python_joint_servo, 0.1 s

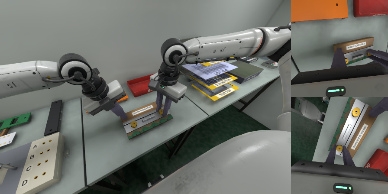R joints 118 56 -111 125 -76 83 139, 362 -226 47, 0 0 -100, 96 28 0, 26. L joints 101 17 -96 99 -77 67 -98, 414 -61 44, 1 -32 -95, 3 -95 32, 0. Torso joints 229. Base. Camera 143 -36 403, 65 -32 -69, -44 -90 0
right.servo_j([2.062, 0.984, -1.945, 2.181, -1.325, 1.454, 2.421])
right.gripper.move(0.026)
left.servo_j([1.765, 0.298, -1.679, 1.732, -1.350, 1.173, -1.705])
left.gripper.move(0.000)
torso.move(0.229)
base.move(0.000, 0.000, 0.000)

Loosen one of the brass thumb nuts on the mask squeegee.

right.servo_j([2.042, 0.986, -1.931, 2.177, -1.335, 1.460, 1.911])
right.gripper.move(0.020)
left.servo_j([1.756, 0.295, -1.687, 1.729, -1.358, 1.166, -1.706])
torso.move(0.230)
